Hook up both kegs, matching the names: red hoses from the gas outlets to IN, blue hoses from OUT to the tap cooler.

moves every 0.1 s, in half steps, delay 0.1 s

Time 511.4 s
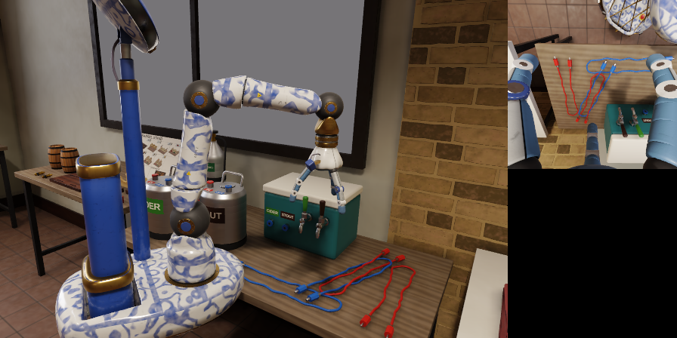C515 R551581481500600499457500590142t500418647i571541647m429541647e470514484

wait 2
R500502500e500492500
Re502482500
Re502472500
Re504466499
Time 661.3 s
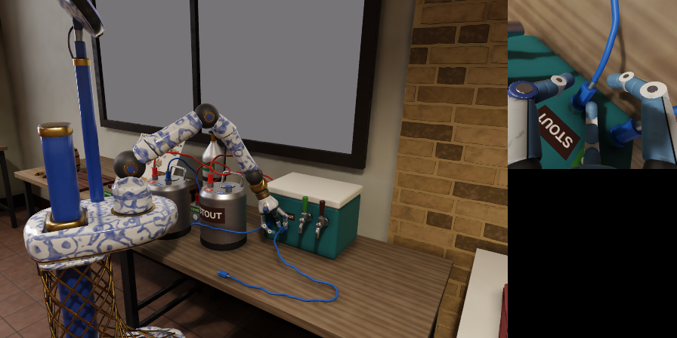C515 R530658601543589486428543554046t500466646i527515646m474512645e456537593

R468446494502488500500t500502500m501503501
R463446464498472500500m502504502
R459454437496456499500
R457470425494446499500
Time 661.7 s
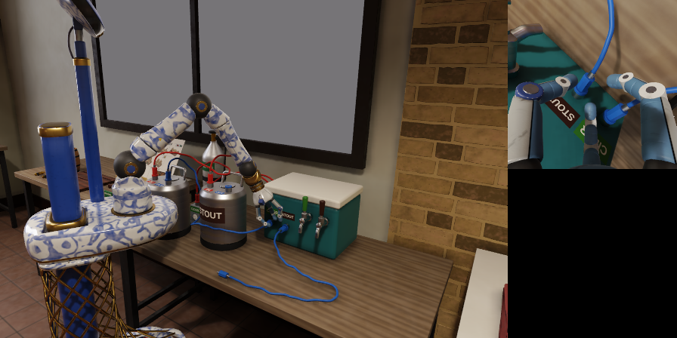C515 R523647599545589491423544546045t500470647i526515646m473513646e449526590

R455488423493444503500e466478523
R451500424491444504500e482492514
R444510421489446504500
R434518423485446505500
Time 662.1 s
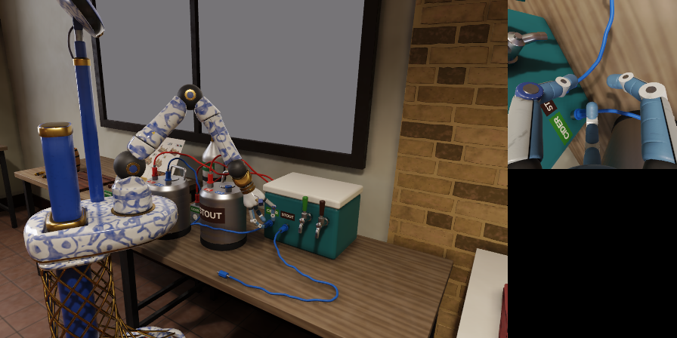C515 R514644584545589505411544510044t500470646i526515646m474515647e442520592

R429524426483444509500
R431524430484444511500
R438520433484446513500
R442514434483448516500
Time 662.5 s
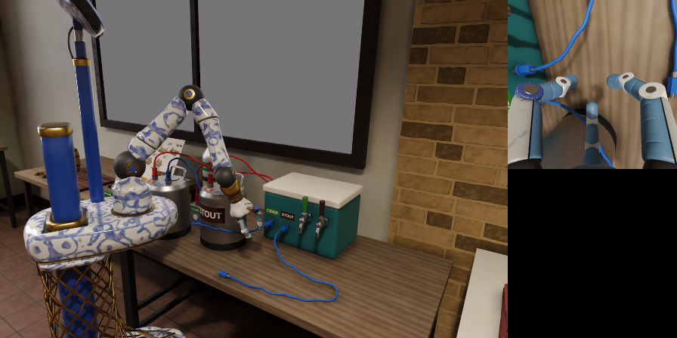C515 R499648568536592512413539470044t500470646i526515646m474515647e444521589

R447508437483448520500
R451504438484448521500e515510493
R456504441484450523500
R460508443485450525500
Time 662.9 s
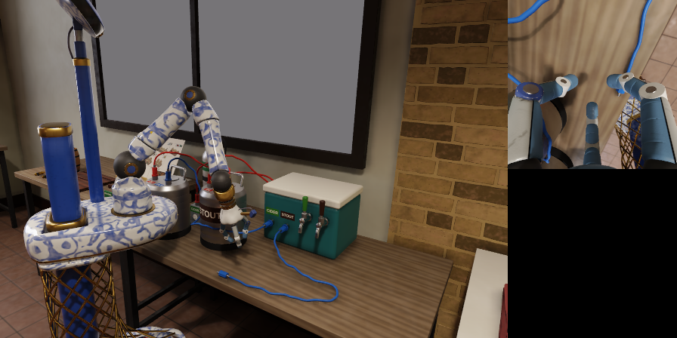C515 R487650555519597513428523435044t500470646i526515646m474515647e447522584

R465522446484454523500
R470544453485460519500
R477560468491470514500
R486560482494482509500
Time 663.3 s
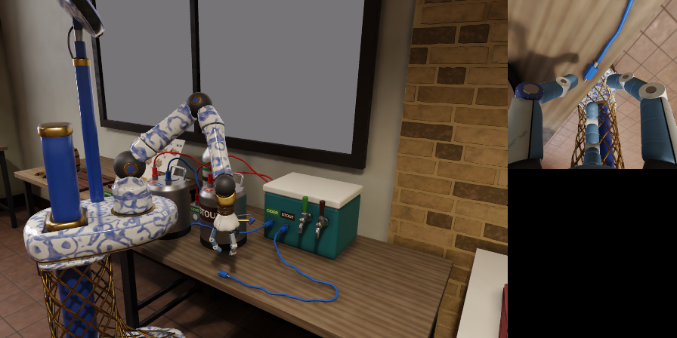C515 R479655544501600506451505413044t500470646i526515646m474515647e453528584

R495544493
R498522498
R500506500500500500500
hold
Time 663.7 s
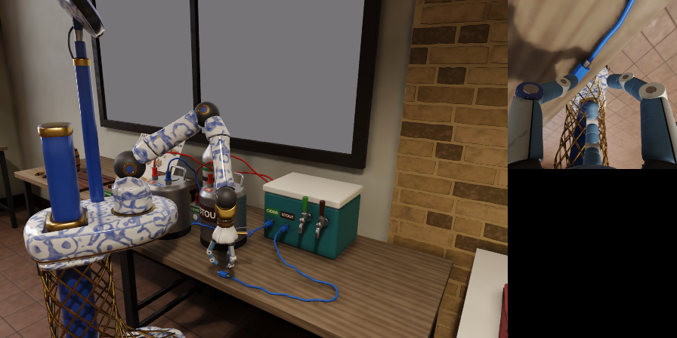C515 R477664541496600503459501409044t500470646i526515646m474515647e459535582

R500498500
Rt500485500i489494500m511494500
hold
hold
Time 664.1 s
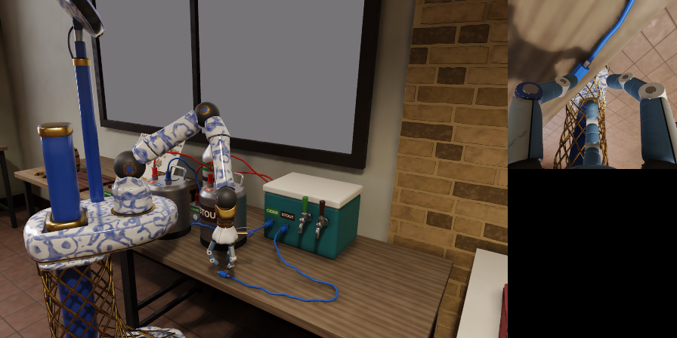C515 R476664541496600503459501409044t500466647i524514647m476514647e459535582

hold
Ri498499500
hold
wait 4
R496528503503500504500
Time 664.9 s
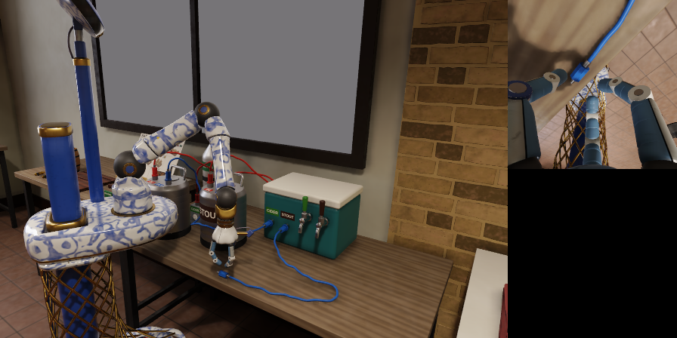C515 R477664541496600503459501409038t500455646i515509646m485509647e459535582

R491556504505502507500
R493564503
R494554503503500504500
R496538503
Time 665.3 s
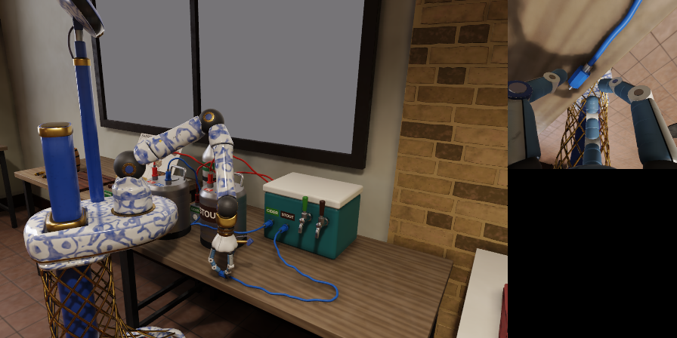C515 R475673542492600505458502409037t500455646i515509646m485509647e464543580

R498524500
R498510500
hold
R500500500
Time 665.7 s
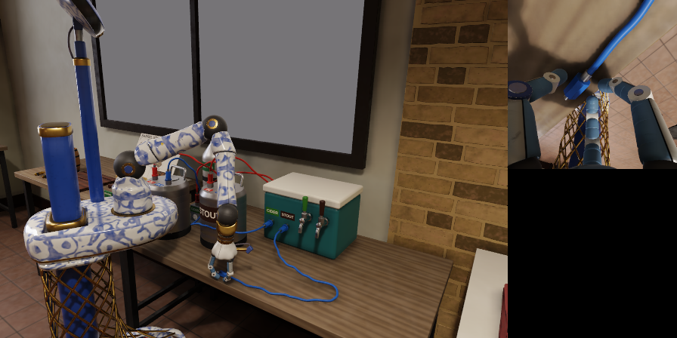C515 R475679542491599506458502409037t500455646i515509646m485509647e466547578

hold
hold
R500504500
R498508500
R498508500
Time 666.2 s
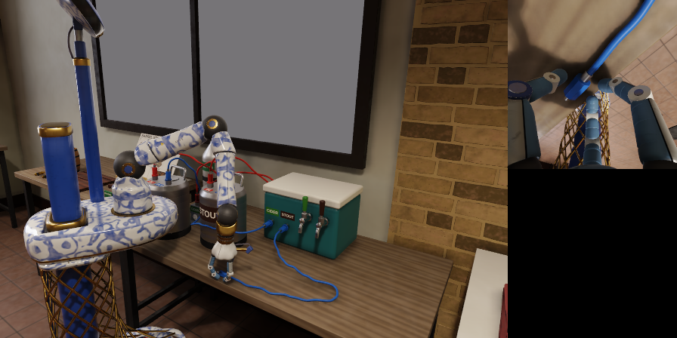C515 R475680542491599506458502409037t500455646i515509646m485509647e466547578

hold
hold
Rt500521500
Rt500520504
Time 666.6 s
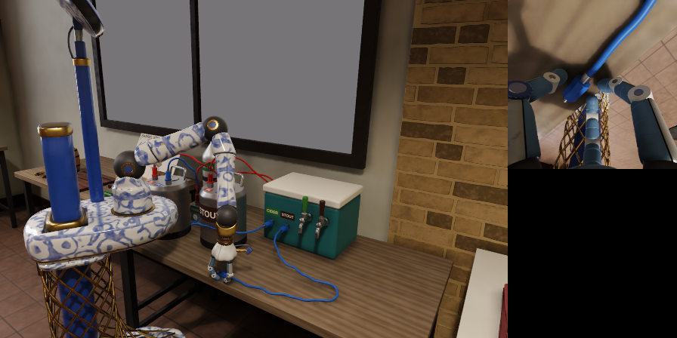C515 R475680542492599506458502409037t500456647i515509646m485509647e467548577

Rt500520503i501500501
Rt500523499
Rt500525497
Rt500527494m501498500
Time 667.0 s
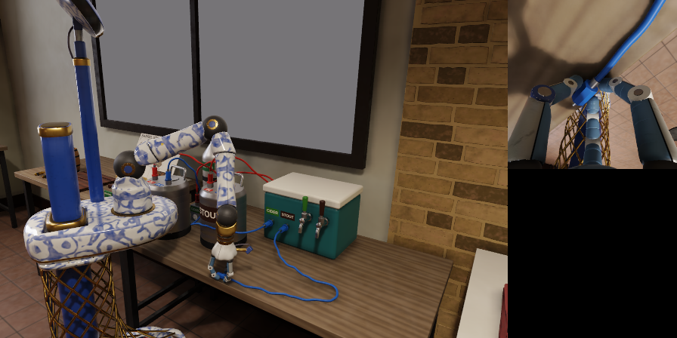C515 R475680543492599506458503409023t500479651i515510647m484511647e466547577

Rt500532488i499497499m502493499
Rt500539478i499493498m502487497
Rt500539474i498487496m503479495
Rt500534476i498479494m505473492
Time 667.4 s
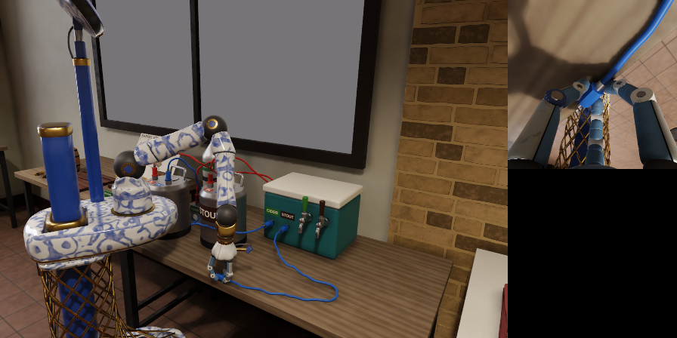C515 R475680542492599507458503409024t500488651i515517648m484519648e466547577

Rt500530477i497473492m508471490
Rt500528478i494472491
R500500500
R501474504502498500500e490484512
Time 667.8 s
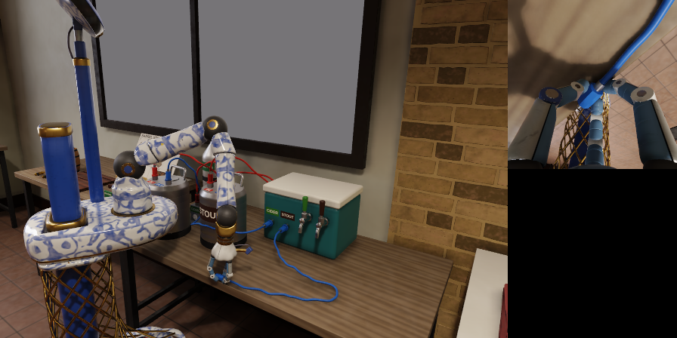C515 R474680542492599506458502409022t500486649i515513647m485517647e466548577

R502446510506494499500
R506428529519484494500
R508426549535472491500
R508444562544462487500
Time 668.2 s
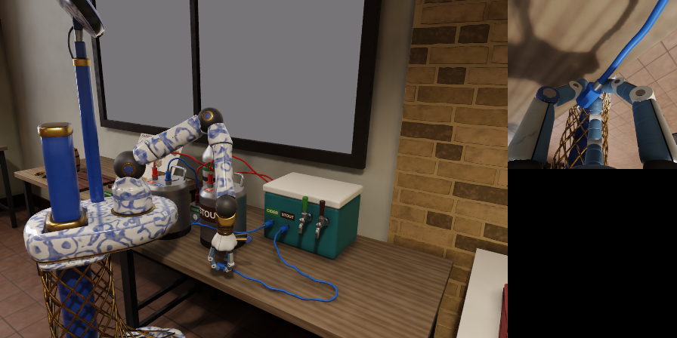C515 R475669547494599515466512407022t500484649i516512647m485515647e463540578

R506466562548458487500
R503472556546452485500
R497466545544448483500
R491458536539446482500
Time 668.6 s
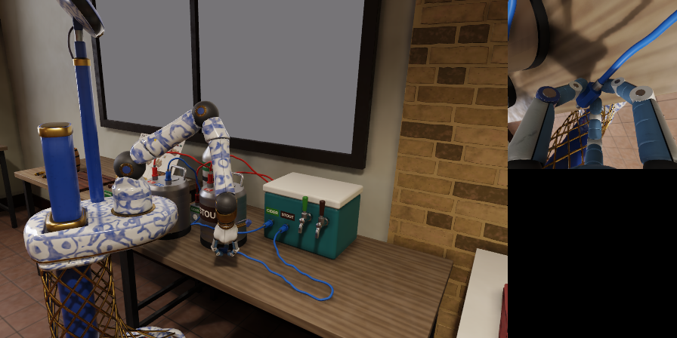C515 R476661560494590543499543410022t500484649i516512647m485515647e460533568

R488454531537446481500
R487450527535444481500
R486446523533444479500
R485444519533444479500
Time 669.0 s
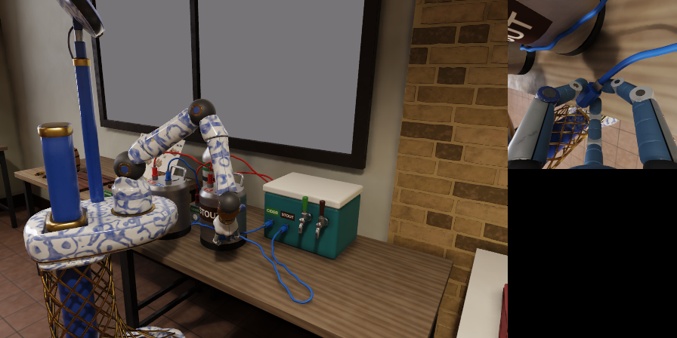C515 R473650567484578561539562431022t500484649i515512646m485514647e458531560

R483442520532444477500e492490489
R486440521532446477500
R489436529534448475500
R492432532537452472500
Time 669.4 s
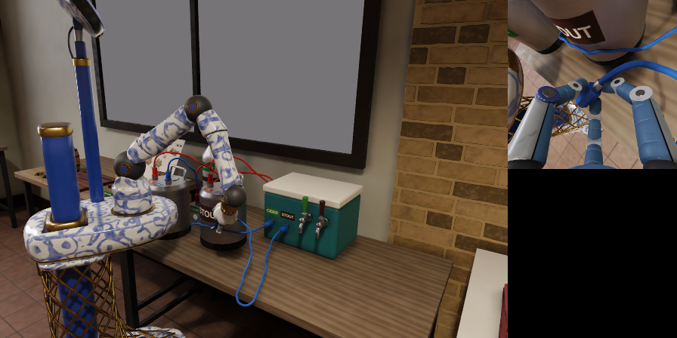C515 R470637571470567568570564468022t500484649i515512646m484514647e455528557

R497426535541456470500
R502420542545460469500
R508418549546466467500
R515414556550474466500
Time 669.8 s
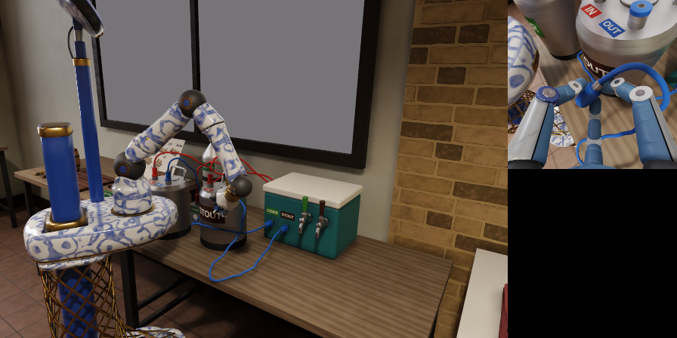C515 R469621580461553575587549510022t500484649i515511646m484514647e451523555

R520412559555480467500
R525412564559486466500
R528420570559490468500
R524436573557492470500
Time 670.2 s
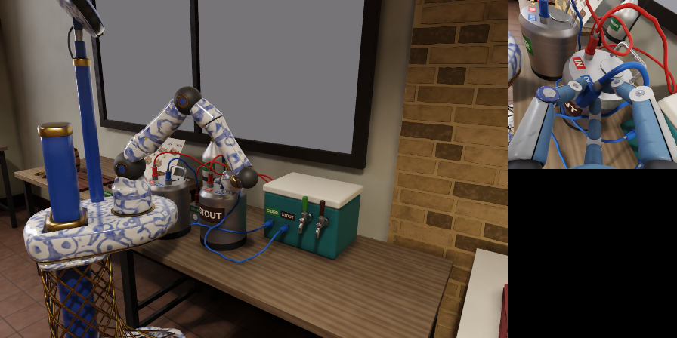C515 R474602593461531587592516536022t500484649i515511646m484514647e448520553

R522460569552492474500
R511496557537496483500
R504524540520498490500
R498524521509500496500
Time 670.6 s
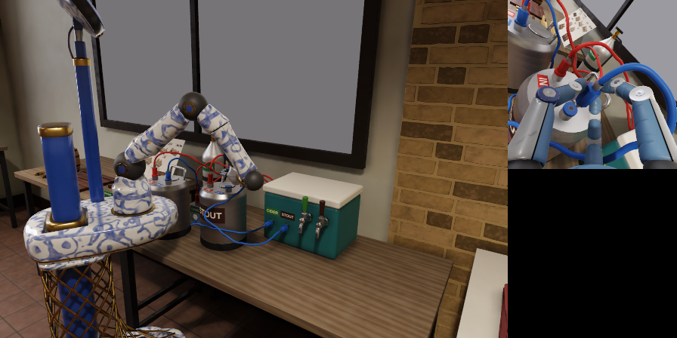C515 R477596606459509591590489542021t500484649i515511646m484514647e452525552

R499510506
hold
hold
hold
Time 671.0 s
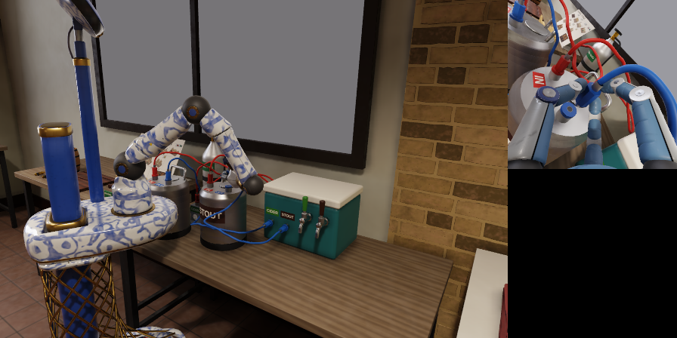C515 R477598608459507591590487541021t500484649i515511646m484514647e455528552

hold
hold
hold
hold
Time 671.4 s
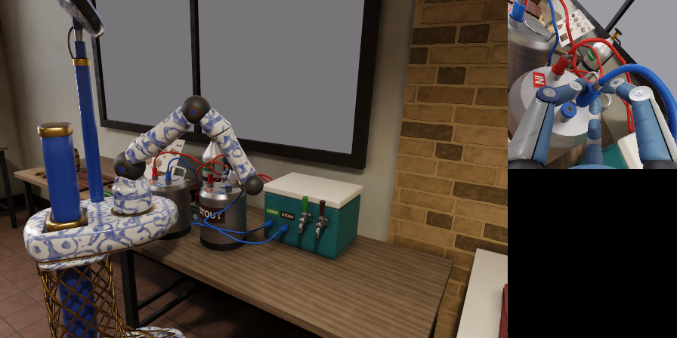C515 R477598608460507591590487541021t500484649i514511646m484514647e455528552

hold
hold
hold
hold
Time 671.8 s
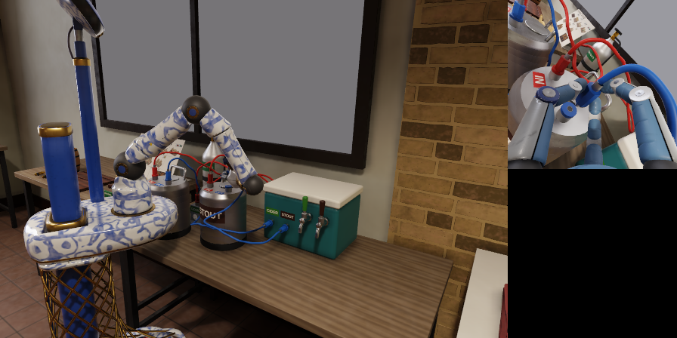C515 R477598608460507591590487541021t500483649i514511646m484514647e455528552

R499508504493500497500
R496516509489500496500
R494520511487500496500
R494518511487500496500
R497514507489498498500
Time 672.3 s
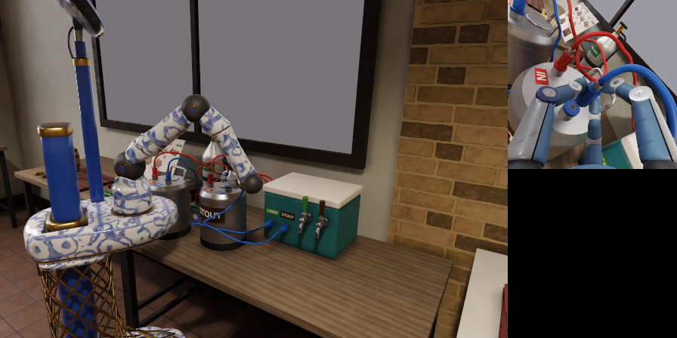C515 R476601609460514591590488542021t500483649i514511646m484514647e454527554

R498510502
R500510500
R500508500
R500510500
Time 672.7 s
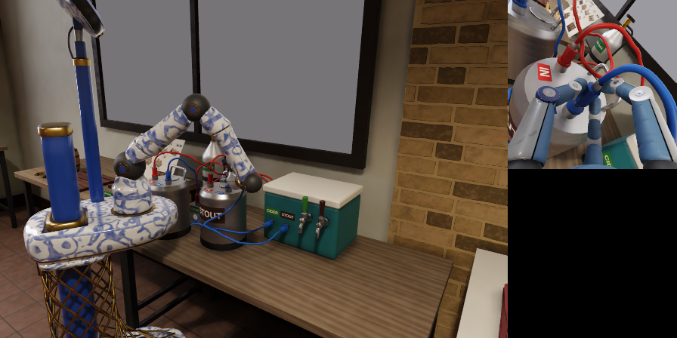C515 R476604610459518590590489543021t500483649i514511646m484514647e454527555

R500512500500500500500
R500516500497500505500
R502518500494500511500
R502518500492500514500
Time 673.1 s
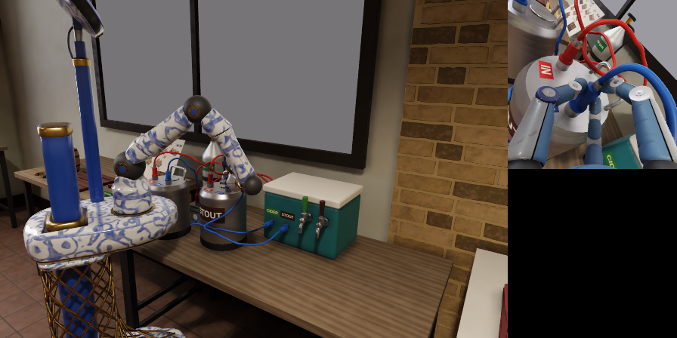C515 R476606610459518590590491543021t500483649i515510646m485514647e455528555

R500520500492500514500
R502524500491500514500
R502526502491500514500
R502522502494500509500e510512510
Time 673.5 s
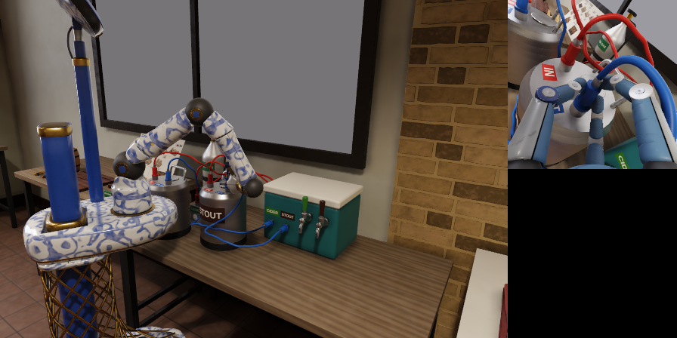C515 R476608610457517589590502543021t500483649i520507646m491515645e457530556

Rt500516495i491504500
Rt500524491i485506499
Rt500532486i480507497
Rt500536481i475503492
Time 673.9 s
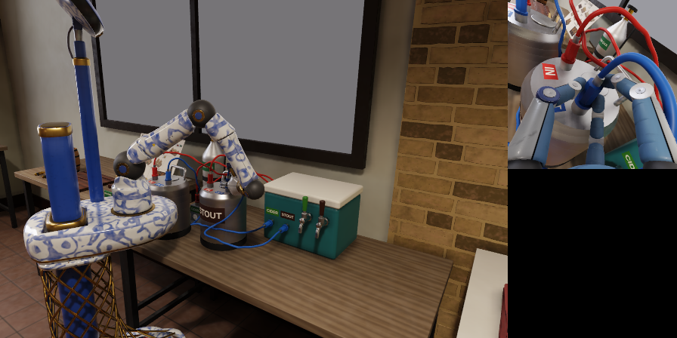C515 R476610610456517588590507543022t500482650i521510649m493514644e458532557

R500506498t500539475i482494491
R502496500504502487500t500541470i496489495
R504484499510502476500
R504484499508500480500t500508495i513488500
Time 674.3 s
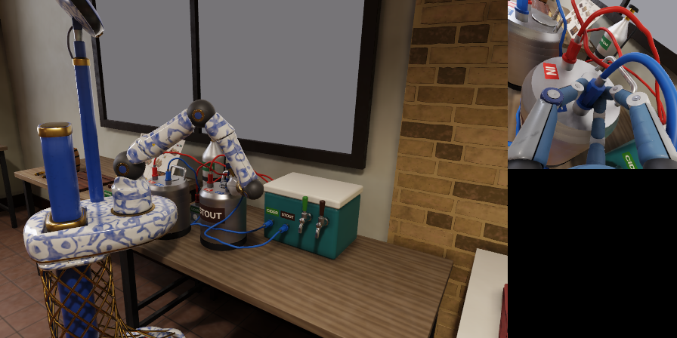C515 R476609610457517589590503543018t500486650i505517646m493517644e458531557

R504488499504500491500t500512492i520486501
Rt500519487i523488501
Rt500529481i520486499
Rt500536476i508491500
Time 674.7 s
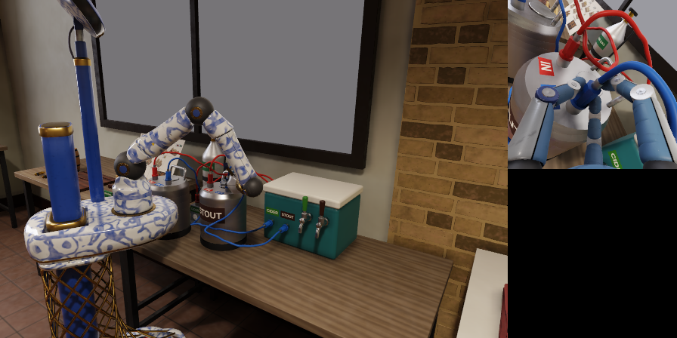C515 R476608611459519590590493542023t500481650i521508646m488512645e456529556

Rt500539474i496498501
hold
hold
hold
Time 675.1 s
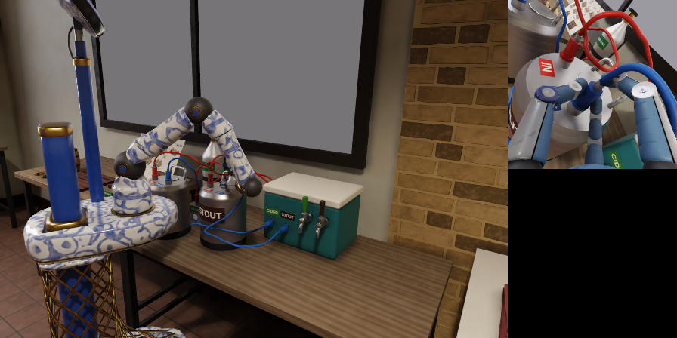C515 R476608611459518590590493542024t500484648i523509648m487514645e456529556

hold
hold
hold
R506494497t500504498i491498498m502482496
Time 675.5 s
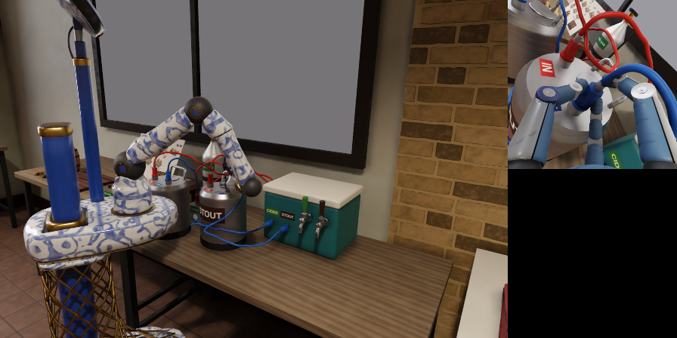C515 R476608611460519590590493542024t500485648i523510649m487515645e456529556

R508494498t500492498i495501498m493496501
R508492498t500486497i500505497m487501501
R508492498t500485496i507506498m483503501
R508492498t500489498i509506500m485503500
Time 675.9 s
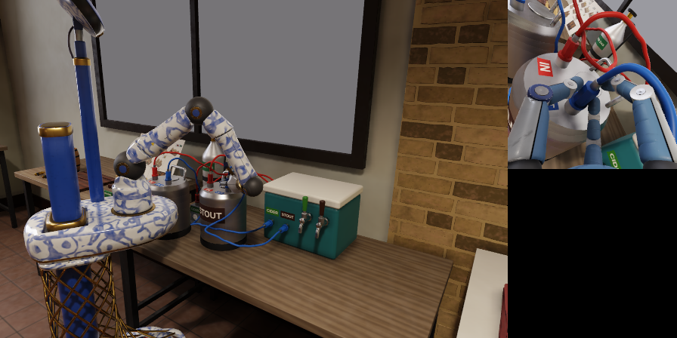C515 R477607611459518590590493542029t500476647i518511646m482512646e456529556

R510492498t500498501i509505501m489502500
R514488487t500503501i509506501m500501500
R519482470i509506501m504500500
R532468443496500499500i510507501m506500500
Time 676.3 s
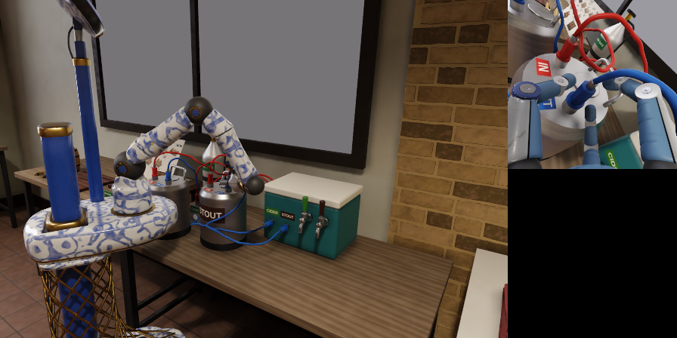C515 R478606610459519589590493543045t500468646i521512645m468515647e456529556

R544458420489500496500i510508501m505500500
R551448407478502490500i511508501
R549442407467500486500m502500500
R551430415458500482500
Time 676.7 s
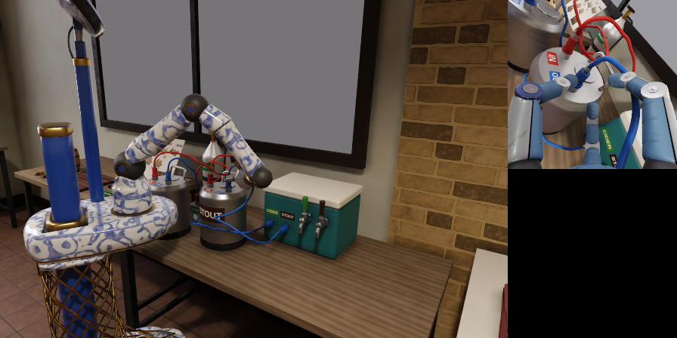C515 R486599595460528587590493543047t500470646i530517646m474515647e453525552

R553422425453500479500i498499500
R549420436451500477500i495496500
R543422447453500479500i494496500m499500500
R535436459462500483500
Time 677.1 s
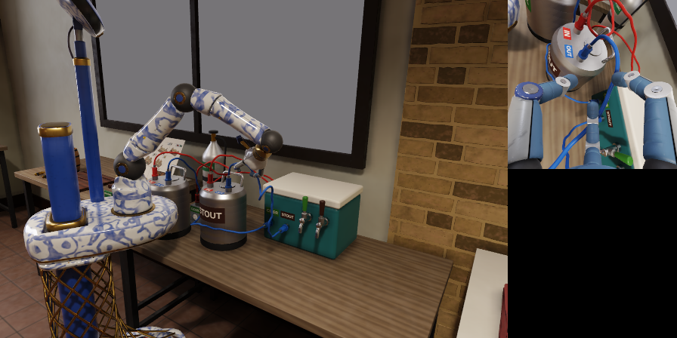C515 R497584578467560573589494545047t500470646i531518646m475515647e445517554

R525454471473500487500
R513476485484500493500
R506490497
hold
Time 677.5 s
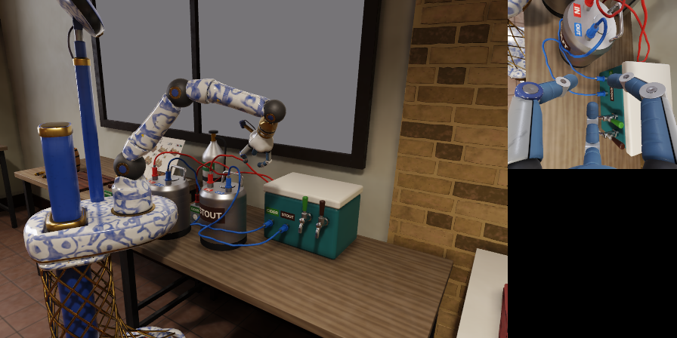C515 R502575571474577558589496546045t500470646i527515646m474515647e441514556

hold
hold
hold
hold
